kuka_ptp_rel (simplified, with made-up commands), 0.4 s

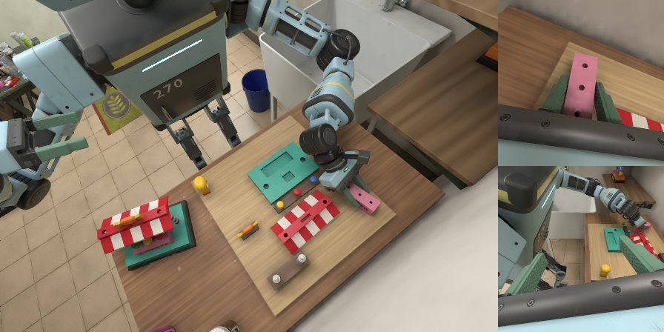R joints 44 58 25 130 -38 90 -39, 267 -258 351, -5 92 -38, 96 14 22, 110. L joints 83 37 -74 95 -160 74 76, 654 232 40, 74 18 -65, 24 -97 0, 40. Torso joints 453. Base. Camera 710 -67 682, -44 14 -89, 53 84 -13

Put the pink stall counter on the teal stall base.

L: PTP_REL {A1 -0.15, A2 -0.12, A3 -0.06, A4 -0.51, A5 -0.14, A6 -0.46, A7 -0.04}
